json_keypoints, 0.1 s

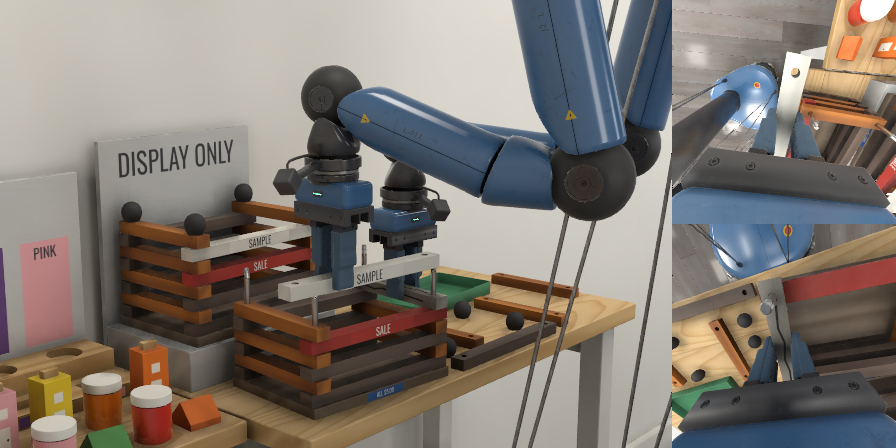R 371 36 921, 0 0 -100, 10 99 0, 23. L 276 290 1001, 0 0 -100, 100 -10 0, 23. Base. Camera -595 1233 1323, 66 -72 -19, -74 -68 -1
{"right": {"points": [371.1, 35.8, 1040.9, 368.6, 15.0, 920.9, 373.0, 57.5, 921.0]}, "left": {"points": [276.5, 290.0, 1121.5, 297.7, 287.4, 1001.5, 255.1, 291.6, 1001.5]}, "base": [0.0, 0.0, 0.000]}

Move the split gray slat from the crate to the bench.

{"right": {"points": [371.1, 35.9, 1044.7, 369.9, 26.4, 924.7, 372.0, 46.3, 924.7]}, "left": {"points": [276.1, 290.0, 1121.7, 286.3, 288.4, 1001.7, 266.3, 290.4, 1001.7]}, "base": [0.0, -0.1, 0.000]}
